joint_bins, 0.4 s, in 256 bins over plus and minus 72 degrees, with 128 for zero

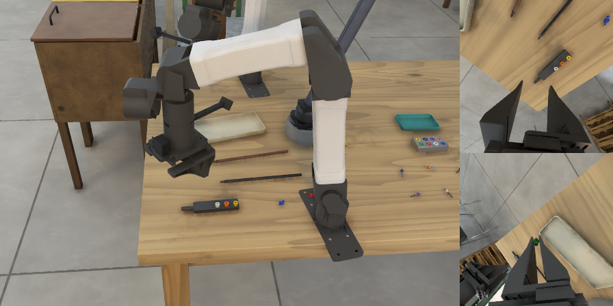R joints 49 -3 111 46 98 -97, 349 -69 140, 39 24 -89, -50 -76 -42, 11. L joints 18 11 97 72 89 44, 327 181 103, 0 -1 -100, -44 90 -1, 50. Camera 452 842 708, -21 -73 -64, -97 25 4

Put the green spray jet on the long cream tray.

137 158 111 152 120 137 27 127 128 128 128 128 128 169
